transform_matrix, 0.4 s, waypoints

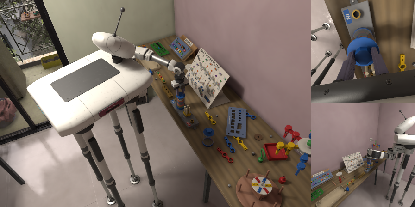R 581 -22 163, 2 0 -100, 94 -33 1, 33. Base. Camera -294 -949 1334, 41 58 -70, 76 -64 -10
matrix: 0.329 0.944 0.016 0.581 0.944 -0.329 0.004 -0.022 0.009 0.014 -1.000 0.163; gripper: 0.033
base: 0.000 0.000 0.000

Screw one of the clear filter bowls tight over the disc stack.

matrix: 0.944 0.330 0.006 0.579 0.330 -0.944 0.006 -0.022 0.008 -0.003 -1.000 0.164; gripper: 0.022
